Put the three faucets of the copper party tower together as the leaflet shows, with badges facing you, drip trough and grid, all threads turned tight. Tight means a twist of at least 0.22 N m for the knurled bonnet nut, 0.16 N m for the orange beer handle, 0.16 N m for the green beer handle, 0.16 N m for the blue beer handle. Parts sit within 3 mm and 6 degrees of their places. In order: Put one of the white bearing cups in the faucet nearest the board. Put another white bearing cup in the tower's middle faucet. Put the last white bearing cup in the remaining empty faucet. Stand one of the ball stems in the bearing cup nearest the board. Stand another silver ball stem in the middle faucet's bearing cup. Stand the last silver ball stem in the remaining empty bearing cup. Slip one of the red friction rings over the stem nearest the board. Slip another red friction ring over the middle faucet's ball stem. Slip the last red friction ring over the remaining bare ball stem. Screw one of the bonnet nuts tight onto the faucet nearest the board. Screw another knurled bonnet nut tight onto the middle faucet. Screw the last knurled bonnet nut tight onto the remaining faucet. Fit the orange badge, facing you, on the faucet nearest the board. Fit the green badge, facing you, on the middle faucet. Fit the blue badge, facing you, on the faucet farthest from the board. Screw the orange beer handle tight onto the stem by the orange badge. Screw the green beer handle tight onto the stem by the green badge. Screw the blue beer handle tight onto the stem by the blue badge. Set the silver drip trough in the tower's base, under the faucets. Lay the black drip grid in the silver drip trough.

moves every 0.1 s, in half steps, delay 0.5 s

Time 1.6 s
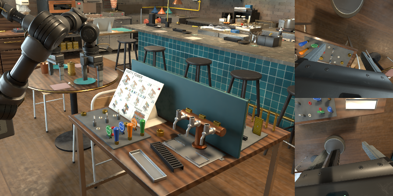C521 R436604555500600500568500426110e413539496 L374622629500600500432500574110e307531628

hold
R500498500 L500498500
R500490500e500490500 L500490500e500490500
R500480500e500480500 L500480500e500480500
R498470501e502470499 L498470501e500470500
R497464499e502464499 L497464499e500462500
R500454500e500456500 L500454500e500456500
R500448500e494450502 L500448500e497452499
R500442500e491448505 L500442500e497452497
R498448501e494452502 L498448501e497454497
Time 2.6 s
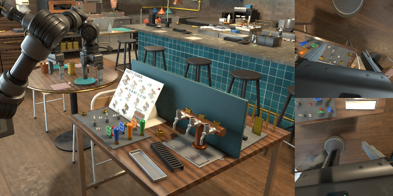C521 R437602555500600500568500426110e413537496 L374620629500600500432500574110e307529628

R498452501e498456501 L500454500e499456498
R500460500e502458499 L500460500e503458501
R502458499e502456499 L502458499e501456502
R502456499e502456499 L500456500e500456500
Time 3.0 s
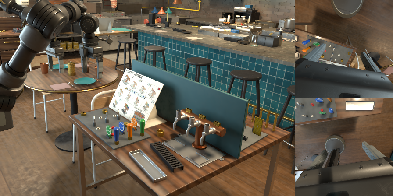C521 R436595555500600500568500426110e413529496 L374613629500600500432500573110e307521628

R500456500e502456499 L500456500e500456500
R498454501e500456500 L498454501e500456500
R498456501e500456500 L498456501e500456500
R500456500e500456500 L500456500e500456500
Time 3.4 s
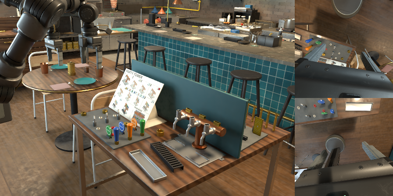C521 R436584555500600500568500426110e412519497 L374601629500600500432500574110e306512628

R500456500e500456500 L500456500e500456500
R500456500e500456500 L500456500e500456500
R500458500e500456500 L500458500e500456500
R498456501e500456500 L500456500e500456500
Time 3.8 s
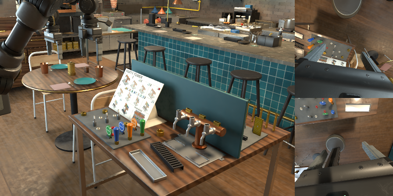C521 R436575554500600500568500426110e412511497 L374593629500600500432500574110e306503628

R498456501e502456499 L500458500e501456502
R500454500e500454500 L500454500e500454500
R500454500e500454500 L498454501e500454500
R500454500e500454500 L500454500e500454500
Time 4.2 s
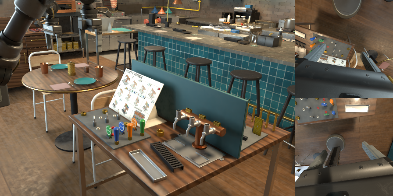C521 R436566555500600500568500426110e412502497 L374584629500600500432500574110e306494628

R499456498e502456499 L500456500e501456502
R499456498e501456497 L500456500e500456500
R500456500e500456500 L500456500e500456500
R500456500e500456500 L498456501e500456500
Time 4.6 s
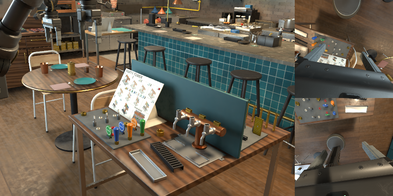C521 R436557555500600500568500426110e412493497 L374575629500600500432500574110e306485628

R500456500e500456500 L498456501e500456500
R498462501e504460499 L500462500e503458501
R498470501e508464497 L499472498e505462503
R500480500e506476498 L499480498e503472503
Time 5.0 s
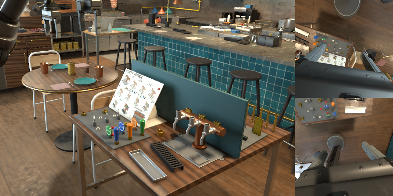C521 R436548554500600500568500426110e412484496 L374566629500600500432500573110e306476628

L500490500
hold
hold
hold
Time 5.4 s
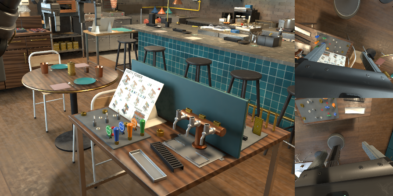C521 R436540554500600500568500426110e412475496 L374557629500600500432500574110e306467628

hold
B500500499
B500500494
B500500486
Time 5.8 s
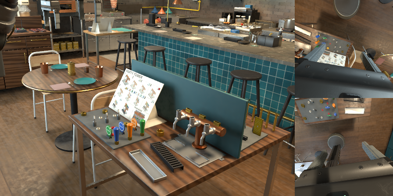C521 R436537554500600500568500426110e413472496 L374555629500600500432500574110e307464628

B500500477
B500500468
R501498496 L501498496 B500500461
L501498496 B500500453
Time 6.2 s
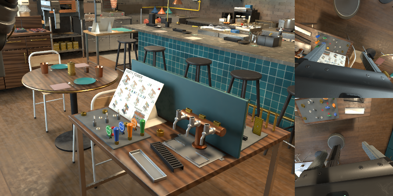C521 R436537554500600500568500426110e413472496 L374555629500600500432500574110e307464628

R499500496 B500500446
B500500439
B500500434
R499498498 L501500497 B500500428
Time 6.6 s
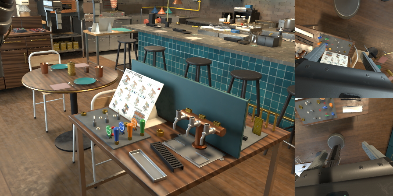C521 R437537547500600500563500423110e410472489 L379555625500600500437500577110e312464628

B500500423
R499498496 B500500419
B500500417
L497498499 B500500414
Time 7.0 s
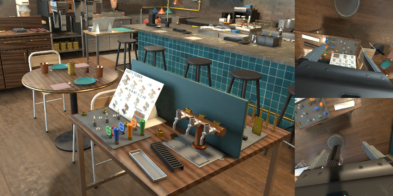C521 R436537529500600500553500415110e401472473 L389555614500600500447500585110e324464625

B500500413
B500500412
B500500414
B500500415
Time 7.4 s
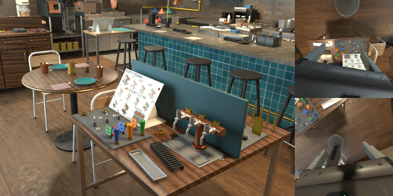C521 R429537496500600500531500405110e383472452 L403555590500600500469500595110e342464617

B500500415
B500500418
B500500423
B500500427
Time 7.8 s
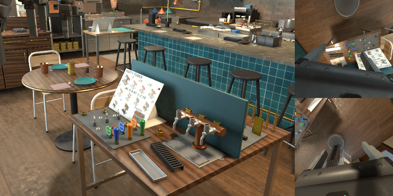C521 R413537465500600500507500400110e358472434 L411555562500600500493500600110e358464604

B500500432
R501500504 B500500438
B500500445
B500500452
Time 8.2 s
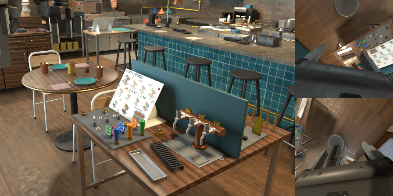C521 R391537440500600500482500402110e330472423 L413555535500600500517500598110e371464588

L501500504 B500500459
B500500467
B500500475
R503498503 B500500484
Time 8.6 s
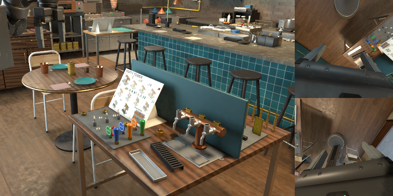C521 R368537424500600500463500407110e305472419 L409555512500600500537500593110e379464573

L503500503 B500500492
B503500501
R503500503 B510500508
L503500501 B519500516
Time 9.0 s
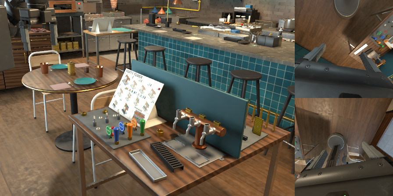C521 R353537416500600500452500412110e290472420 L404555499500600500548500588110e382464563

B528501523
L511504496 B537501529
B544501533
R510502499 B551502538
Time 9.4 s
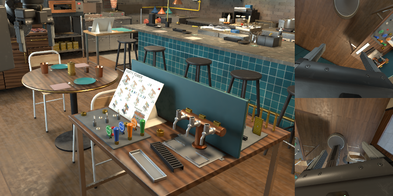C521 R349537415500600500450500414110e287472420 L403555496500600500550500586110e382464560

L505502503 B557502545
B563503549
B566503551
B570504554
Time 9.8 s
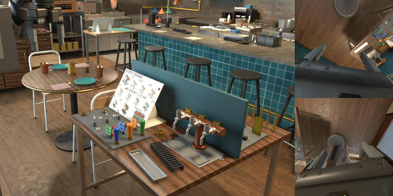C521 R366537413500600500455500411110e304472414 L414554498500600500545500589110e390464560

B574504555
R505500503 B574504556
B574504556
B573504556
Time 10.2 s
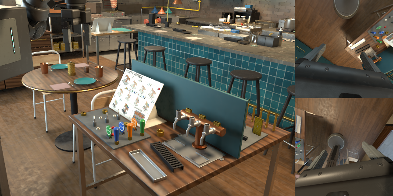C521 R403537412500600500466500406110e341472406 L440555502500600500534500594110e409464561

B571504554
B567503551
B563503547
B558503544
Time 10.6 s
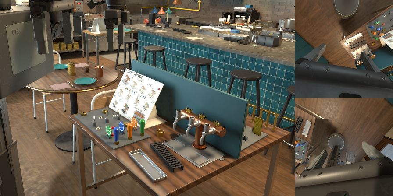C521 R450537417500600500482500402110e389472401 L472555512500600500518500598110e431464566

B553503541
B546502534
B538502527
L493496498 B530501522
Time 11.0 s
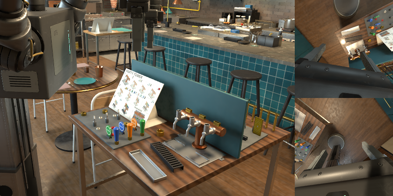C521 R495537430500600500498500400110e437472405 L502555528500600500502500600110e452464574

B521501515
R490498495 B512501508
hold
hold
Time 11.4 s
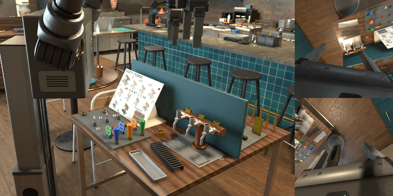C521 R527537445500600500510500400110e473472412 L522555542500600500490500600110e467464582

hold
L498500501
hold
hold
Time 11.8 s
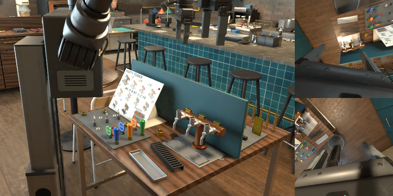C521 R540537452500600500514500401110e487472416 L531555549499600500486500599110e474464585

R503500501
hold
hold
hold
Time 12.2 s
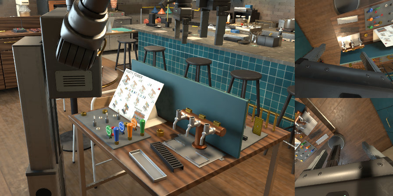C521 R539537451500600500514500401110e487472416 L529554548500600500486500599110e474464585

L495514516500490500500e507504521 B500500500
L491530535500480500494e518512547
L483548556500468500500e533524580
L478560573500458500491e539536599
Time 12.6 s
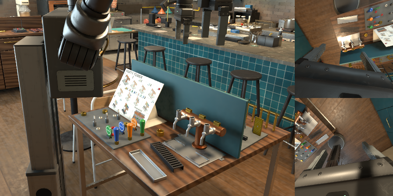C521 R540537452500600500515500401110e487472416 L530555549500600500485500599110e474464586

L471574590500448500500e537546612
L468584599500442500494e532554616
L465588602500438500500e530566621
L463590603500436500494e525576620
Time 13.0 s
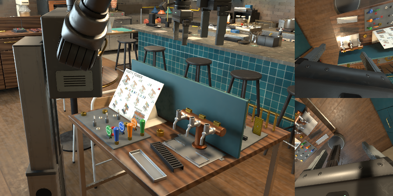C521 R539537451500600500515500401110e487472416 L529556550500600500481500598110e475465590

L461592604500434500500e518592625
L460590602500436500495e507594616
L456592601501436502500e496600613
L451590599502438499494e482598605
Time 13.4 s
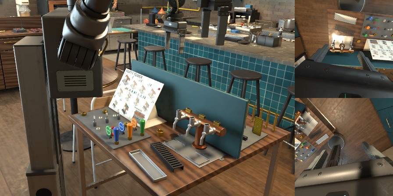C521 R540537452500600500515500401110e487472416 L524572568500600500448500585092e483474611

L446590596502436499500e470602601
L443588593500436500494e456604597
L437588591500436500500
L433592590500436500495
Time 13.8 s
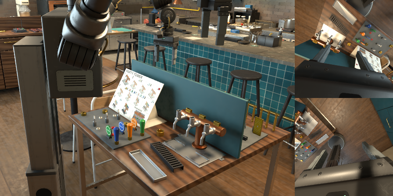C521 R540537451500600500515500401110e487472416 L517588586500600499419501558081e486491636

L430590587502438499500e421596573
L427590585501438502494e405598570
L424586580500440500500e393594559
L419588580500438500495e378590551
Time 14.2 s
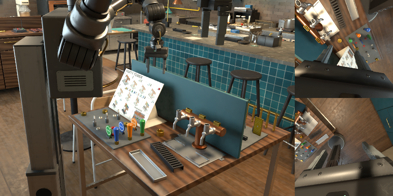C521 R540537452500600500515500401110e487472416 L506608608500600500401500512069e481511657

Re500500500 L413586575502438499500e370584539
L411586574502440499495e363570527
L410582570502442499500e368550515
L406582567500442500495
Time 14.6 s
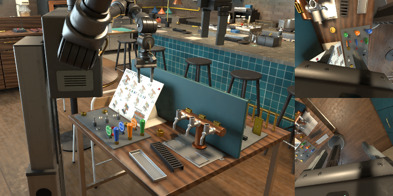C521 R540537452500600500515500401110e487472416 L492626625500600500405500469058e465531672

L405582563500442500500
L403580562500442500495
L401582563500442500500e430496494
L401580563502442499495e456492496
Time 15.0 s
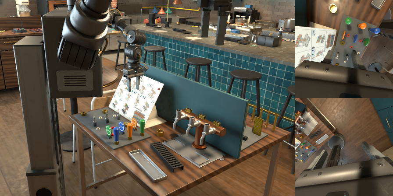C521 R539537452500600500515500401110e487472416 L476644641500600500427500432048e439548681

L403580564502444499500e480494498
L405580561499444498496e498504501
L415572556499448498500
L422564549501454497500
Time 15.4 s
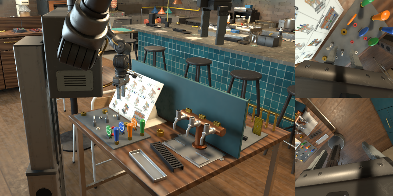C521 R539537452500600500515500401110e487472416 L459659653500600500455500411038e417552681

L446554535501468497500e523528501
L465546522500480500500e523534499
L486532509500490500500e514528497
L497518503e505518496
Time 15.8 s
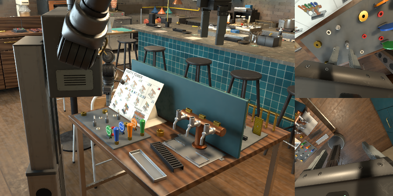C521 R539537452500600500515500401110e488472416 L439675665499600500493500400029e412551680

hold
hold
L501500497
hold
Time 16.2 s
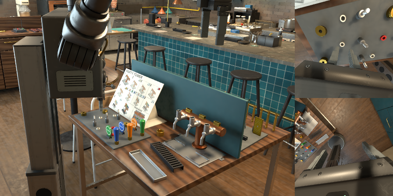C521 R539537452500600500515500401110e487472417 L424689675500600500523500403029e417557681

hold
L500516500
L499530503
L499544503
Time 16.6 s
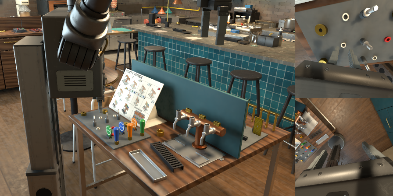C521 R539537452500600500515500401110e487472416 L424691675500600500524500403029e418559680

L499546503
L500540500
L498528501
L497514499
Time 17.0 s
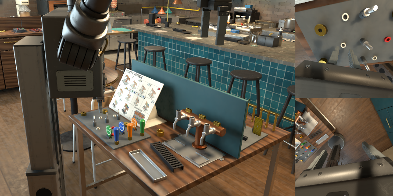C521 R539537452500600500515500401110e487472416 L424692675500600500524500403029e418560680

hold
L500500500
L500500500500500500485
hold
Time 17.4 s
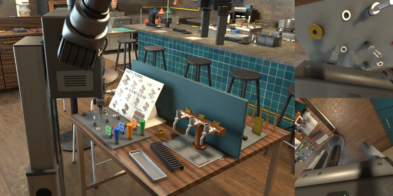C521 R540537452500600500515500401110e487472416 L424701675500600500524500403029e423568679

hold
hold
hold
hold
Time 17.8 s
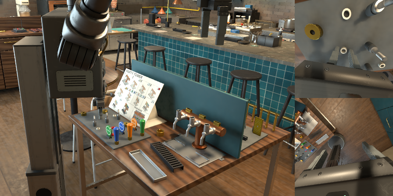C521 R539537452500600500515500401110e487472416 L424703675500600500524500403029e423570679

L502478499
L504456499
L511428494
L524414484500498500500
L552408468500494500500
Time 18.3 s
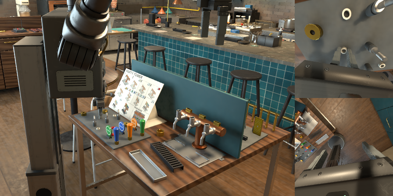C521 R539537452500600500515500401110e487472416 L424703675500600500524500403019e423570679

L581418452500492500500
L604436438498490501500
L616452432498488501500
L622462430500488500500
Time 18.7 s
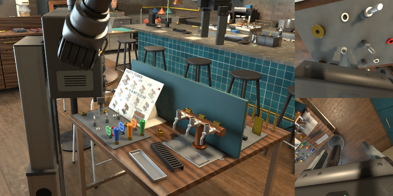C521 R540537452500600500515500401110e487472416 L425693675500600500524500403019e420563680

L622464430500488500500
L619462428500490500500
L619462427500488500500e603534493
L618464429501488502500e614534487
